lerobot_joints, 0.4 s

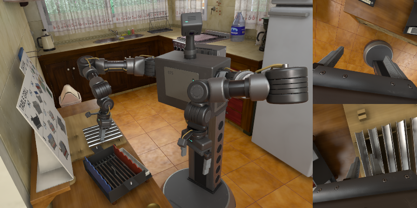R joints 101 47 -117 130 -74 -22 11, 455 -329 75, 27 -10 -96, -35 -94 0, 28. L joints 122 45 -112 132 -73 14 -18, 421 279 204, 5 -4 -100, -23 -97 3, 110. Torso joints 683. Base. Camera 954 646 785, -62 -64 -45, -68 73 -8
{"right_j1.pos": 101.4, "right_j2.pos": 46.9, "right_j3.pos": -116.6, "right_j4.pos": 129.7, "right_j5.pos": -74.1, "right_j6.pos": -21.8, "right_j7.pos": 11.3, "right_grip.pos": 25, "left_j1.pos": 121.9, "left_j2.pos": 45.3, "left_j3.pos": -112.2, "left_j4.pos": 132.0, "left_j5.pos": -73.4, "left_j6.pos": 14.2, "left_j7.pos": -17.9, "left_grip.pos": 100, "t1.pos": 683.4, "forward.pos": 0.0, "left.pos": 0.0, "turn_left.pos": 0.0}

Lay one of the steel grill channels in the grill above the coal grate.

{"right_j1.pos": 99.4, "right_j2.pos": 46.3, "right_j3.pos": -118.5, "right_j4.pos": 128.6, "right_j5.pos": -71.6, "right_j6.pos": -24.5, "right_j7.pos": 9.9, "right_grip.pos": 25, "left_j1.pos": 122.0, "left_j2.pos": 45.3, "left_j3.pos": -112.2, "left_j4.pos": 132.0, "left_j5.pos": -73.4, "left_j6.pos": 14.3, "left_j7.pos": -17.8, "left_grip.pos": 100, "t1.pos": 683.0, "forward.pos": 0.0, "left.pos": 0.0, "turn_left.pos": 0.0}
